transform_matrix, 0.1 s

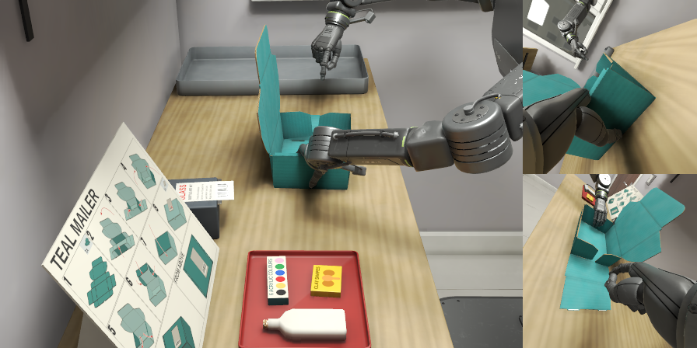R 487 -288 126, 0 0 -100, 56 83 0, 0, tips 27 65 80, 24 92 102, 4 34 54, -8 32 50, -19 32 46. L 538 118 24, 25 -28 -93, 7 96 -27, 15, tips 12 -25 105, 18 -53 106, 4 -53 105, -11 -53 102, -23 -55 91. Camera 569 1424 719, 5 -88 -46, -100 -5 -3
right matrix: -0.828 0.561 -0.001 0.487 0.561 0.828 -0.002 -0.288 0.000 -0.002 -1.000 0.126; gripper: 0.000; thumb: 0.027 0.065 0.080; index: 0.024 0.092 0.102; middle: 0.004 0.034 0.054; ring: -0.008 0.032 0.050; little: -0.019 0.032 0.046
left matrix: -0.967 0.066 0.246 0.538 -0.005 0.961 -0.276 0.118 -0.254 -0.268 -0.929 0.024; gripper: 0.015; thumb: 0.012 -0.025 0.105; index: 0.018 -0.053 0.106; middle: 0.004 -0.053 0.105; ring: -0.011 -0.053 0.102; little: -0.023 -0.055 0.091

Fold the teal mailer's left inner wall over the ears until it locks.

right matrix: -0.828 0.561 -0.003 0.488 0.561 0.828 -0.003 -0.288 0.001 -0.004 -1.000 0.125; index: 0.024 0.092 0.101; little: -0.018 0.032 0.046
left matrix: -0.966 0.067 0.250 0.538 -0.002 0.964 -0.265 0.120 -0.259 -0.256 -0.931 0.011; gripper: 0.014; thumb: 0.013 -0.025 0.105; index: 0.017 -0.052 0.105; little: -0.023 -0.054 0.091
